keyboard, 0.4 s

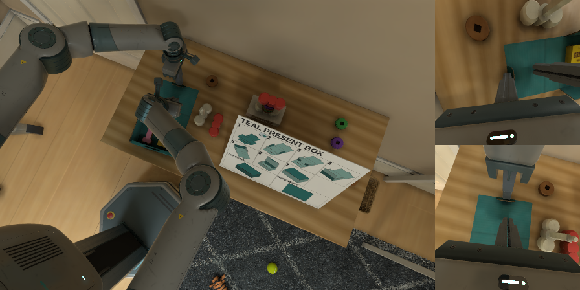R -186 978 327, 13 90 42, 95 0 -31, 4. L -171 987 413, -5 99 -16, -30 -16 -94, 0. Base. Camera 1009, -1 99 15, 100 1 0

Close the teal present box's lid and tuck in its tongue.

R> d3 r44 s63 k3 j1 z17 L> a2 f1 w20 i6 l3 z3
